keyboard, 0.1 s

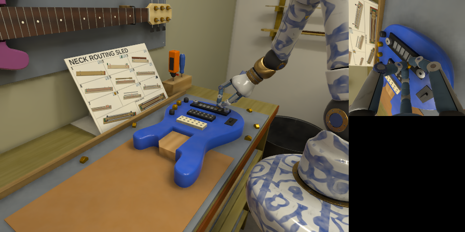R 192 364 838, -62 75 22, 57 63 -53, 10, tips 0 -7 143, 16 4 146, -15 4 146. Base. Camera 459, 1 45 89, 100 -3 0

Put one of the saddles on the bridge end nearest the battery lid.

> f1 x10
